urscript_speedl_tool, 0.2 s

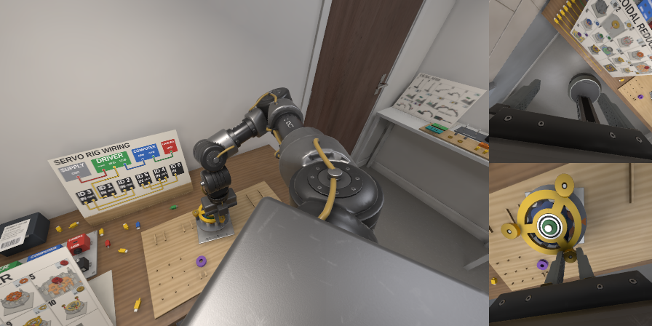R -84 629 399, 0 100 0, 90 0 43, 23. L -588 311 -159, 0 100 0, 50 0 87, 110. Base. Head -60 42. Camera 756, 0 67 74, 100 0 0

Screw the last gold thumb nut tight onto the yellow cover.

speedl(in_tool([0.000, 0.000, 0.000, 0.00, -0.01, 2.23]), a=5) # right
rq_move(225) # right
speedl(in_tool([0.000, 0.000, 0.000, 0.00, 0.00, 0.00]), a=5) # left
rq_move(0) # left
set_base([0.000, 0.000, 0.00])
set_head([0.00, 0.00])
